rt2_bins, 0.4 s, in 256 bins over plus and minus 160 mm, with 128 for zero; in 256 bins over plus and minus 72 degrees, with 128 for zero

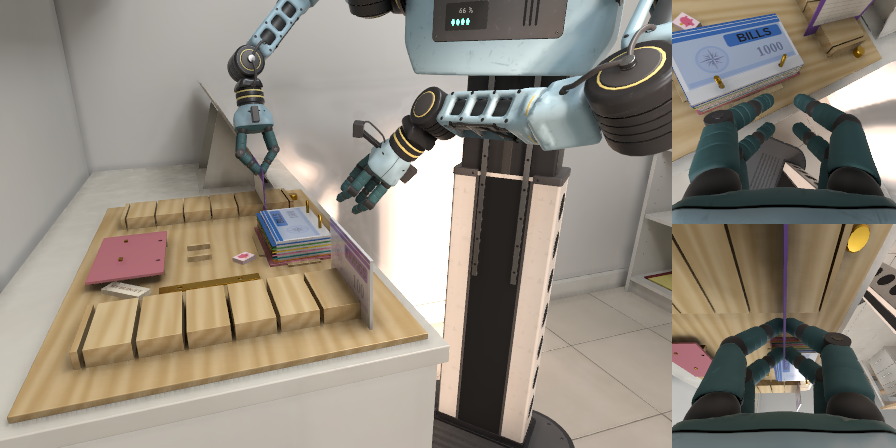R 153 -464 908, 19 24 -95, -77 64 1, 0, tips 19 -5 130, 19 7 130, -19 6 130, -19 -6 130. L 174 -219 886, 6 -70 -71, -91 -34 25, 19, tips 19 18 131, 19 -18 131, -19 -18 131, -19 18 131. Base. Camera 894 213 1140, -79 -51 -34, -54 84 -2

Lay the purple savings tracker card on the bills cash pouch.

0 131 131 171 131 130 128 255 128 134 120 128 121 115 128 121 115 128 135 115 128 128 128 128 128 128 210 128 128 128 128 128 128 128 128 128 128 128 128 128 128 128
